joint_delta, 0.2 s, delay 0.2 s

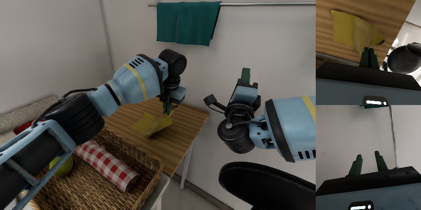R joints 134 24 -132 110 -7 -100 34, 628 -182 1209, 90 -23 37, -36 10 93, 36. L joints 105 3 -68 52 67 -103 24, 626 56 1042, 8 4 -100, -35 -94 -7, 3. Torso joints 459. Base. Head 10 35. Camera 168 15 1393, 81 14 -57, 17 -99 0

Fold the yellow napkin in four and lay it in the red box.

R502500501501501500499500 L538543518518505481534497 B500500500 E500499
